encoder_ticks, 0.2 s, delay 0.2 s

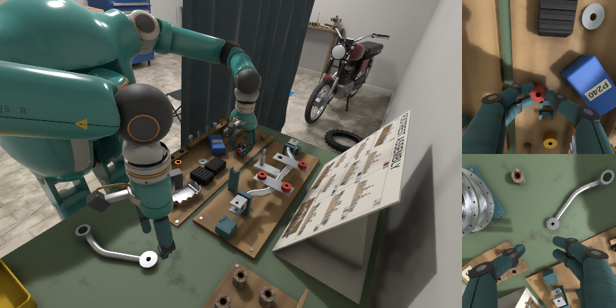R joints 105 56 -91 89 104 -78 -102, 521 -173 968, 0 1 -100, -90 44 1, 43, tips 0 -31 146, 12 29 146, -12 29 147. L joints 55 69 -46 113 77 -92 52, 419 284 870, 0 0 -100, -100 0 0, 16, tips 0 18 145, 12 -16 146, -12 -15 147. Torso joints 471. Base. Camera 748 -351 1346, -40 71 -57, 83 54 9
3248,2689,1007,3055,3236,1161,885,43,0,-31,146,12,29,146,-12,29,147,2674,2829,1528,3329,2930,1006,2640,16,0,18,145,12,-16,146,-12,-15,147,471,0,0,2048

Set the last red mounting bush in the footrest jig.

3247,2688,1007,3054,3236,1161,884,43,0,-31,146,12,29,146,-12,29,147,2722,2827,1538,3308,2965,971,2545,1,0,4,140,12,-5,142,-12,-4,142,471,0,0,2048
